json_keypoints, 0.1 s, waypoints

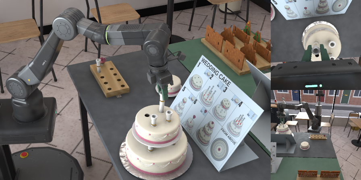R 649 -309 1060, 16 6 -99, 32 -95 0, 24. Base. Camera 465 -1424 1913, 6 80 -60, 100 -7 0
{"arm": {"points": [629.6, -315.6, 1178.5, 641.9, -287.8, 1060.3, 656.2, -329.8, 1060.3]}, "base": [0.0, 0.0, 0.000]}

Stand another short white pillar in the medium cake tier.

{"arm": {"points": [628.7, -315.8, 1148.6, 641.8, -289.8, 1030.6, 654.5, -327.2, 1030.3]}, "base": [0.2, -0.5, 0.000]}
